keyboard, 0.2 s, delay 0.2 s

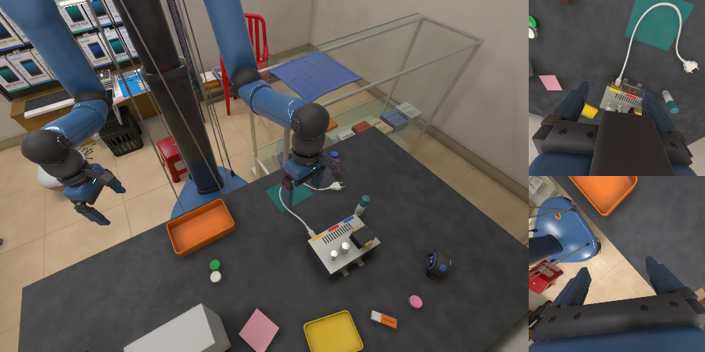R -452 569 342, 8 100 -4, -4 -4 -100, 94. L 78 555 359, -1 99 -13, 79 9 60, 94. Base. Camera 757, -3 80 60, 100 4 0

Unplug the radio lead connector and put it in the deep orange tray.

-
